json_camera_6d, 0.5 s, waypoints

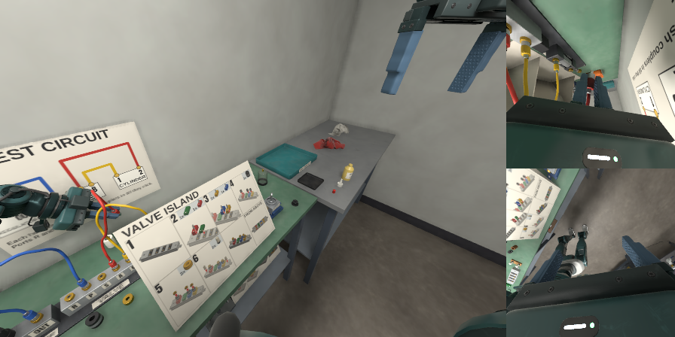R 265 -128 257, 0 83 55, 99 -7 11, 110. L -456 144 552, 55 33 77, -31 -77 55, 14. Base. Camera 1436, 0 -83 -55
{"right": {"position": [0.265, -0.128, 0.257], "rotation": [-0.129, -0.550, 0.826, 0.992, -0.071, 0.107], "gripper": 0.110}, "left": {"position": [-0.456, 0.144, 0.552], "rotation": [-0.778, 0.541, 0.319, -0.311, -0.773, 0.553], "gripper": 0.014}, "base": [0.000, 0.000, 0.000]}

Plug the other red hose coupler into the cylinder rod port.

{"right": {"position": [0.265, -0.128, 0.257], "rotation": [-0.129, -0.549, 0.826, 0.992, -0.071, 0.107], "gripper": 0.110}, "left": {"position": [-0.287, 0.157, 0.606], "rotation": [-0.773, 0.475, 0.422, 0.096, -0.569, 0.817], "gripper": 0.000}, "base": [0.000, 0.000, 0.000]}
